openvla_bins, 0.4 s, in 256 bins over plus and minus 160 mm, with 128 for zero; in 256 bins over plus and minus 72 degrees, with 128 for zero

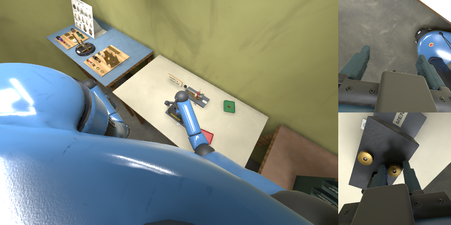R 71 11 836, 0 43 90, -2 90 -43, 34. L -451 -56 839, 0 43 90, 93 34 -16, 94. Base. Camera 855, 0 -43 -90

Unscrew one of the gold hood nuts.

128 128 128 128 164 203 91 128 128 128 128 128 128 255 128 128 128
